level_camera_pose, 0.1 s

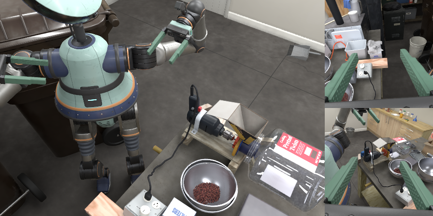R -346 495 571, 94 28 20, 23 -7 -97, 80. L -1 534 700, -55 30 -78, -81 3 58, 80. Camera 1031, 0 75 66, 100 -1 0
R414624393594528520523493403080 L500634425445530422419503558080

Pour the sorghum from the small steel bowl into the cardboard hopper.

hold
